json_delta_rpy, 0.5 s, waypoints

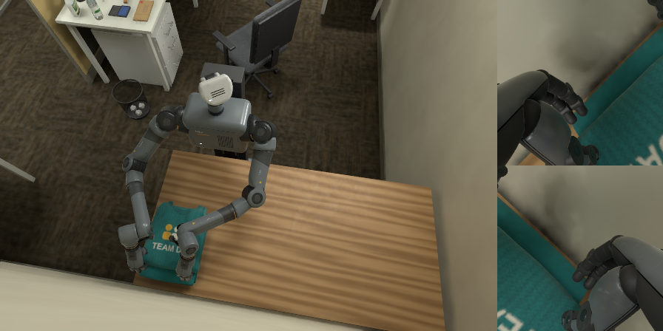R 676 -245 128, -15 -2 -99, 98 13 -15, 39, tips 17 19 123, 26 75 125, 6 75 124, -15 75 121. L 676 -44 125, -14 3 -99, -98 16 14, 40, tips 17 -19 123, 26 -75 124, 6 -75 124, -15 -75 121. Base. Camera 763 263 1557, -41 -7 -91, -16 99 0

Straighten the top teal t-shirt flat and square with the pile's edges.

{"right": {"position": {"x": 15.5, "y": 2.0, "z": -37.6}, "rotation": {"roll": 0.0, "pitch": -0.1, "yaw": 0.0}, "grip": 0.42, "thumb": {"thumb_x": 0.1, "thumb_y": -0.6, "thumb_z": 0.0}, "index": {"index_x": -0.3, "index_y": 0.1, "index_z": 0.0}, "middle": {"middle_x": 0.0, "middle_y": 0.1, "middle_z": 0.0}, "ring": {"ring_x": 0.3, "ring_y": 0.1, "ring_z": 0.0}}, "left": {"position": {"x": 17.2, "y": -2.4, "z": -38.4}, "rotation": {"roll": -0.2, "pitch": 0.1, "yaw": 0.1}, "grip": 0.42, "thumb": {"thumb_x": 0.1, "thumb_y": 0.2, "thumb_z": 0.0}, "index": {"index_x": -0.3, "index_y": -0.1, "index_z": 0.0}, "middle": {"middle_x": 0.0, "middle_y": -0.1, "middle_z": 0.0}, "ring": {"ring_x": 0.3, "ring_y": -0.1, "ring_z": 0.0}}, "base": {"forward": -0.1, "left": 0.0, "turn_left": 0.0}}
